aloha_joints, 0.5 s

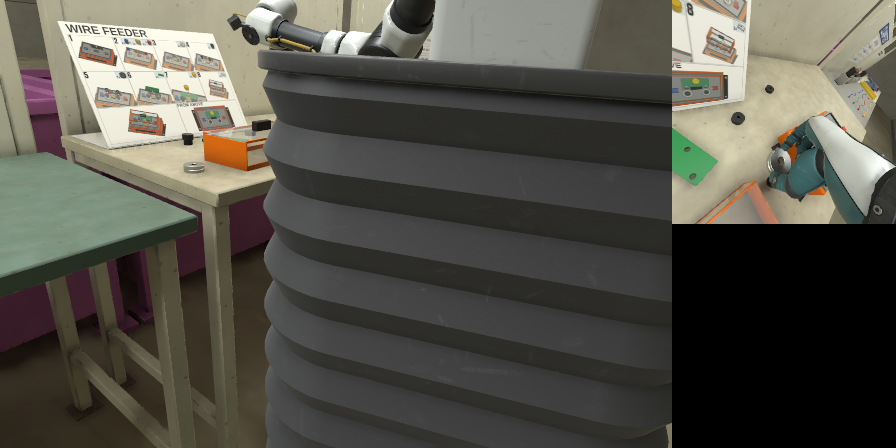R joints 23 41 75 4 -86 65, 453 -622 967, 0 0 -100, 21 -98 0, 21, tips 15 22 124, 16 69 126, 7 45 62, -10 42 56, -22 42 51. Torso joints 417. Base. Camera -6 410 1089, 25 -89 -38, -96 -29 6
[0.409, 0.719, 1.312, 0.071, -1.506, 1.142, 0.21, 0.015, 0.022, 0.124, 0.016, 0.069, 0.126, 0.007, 0.045, 0.062, -0.010, 0.042, 0.056, -0.022, 0.042, 0.051, 0.417, 0.000, 0.000, 0.000]

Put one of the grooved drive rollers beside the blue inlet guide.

[0.369, 0.931, 1.180, 0.217, -1.569, 1.371, 0.06, 0.017, 0.043, 0.119, 0.018, 0.050, 0.120, 0.007, 0.045, 0.062, -0.010, 0.043, 0.056, -0.022, 0.042, 0.051, 0.417, 0.000, 0.000, 0.000]
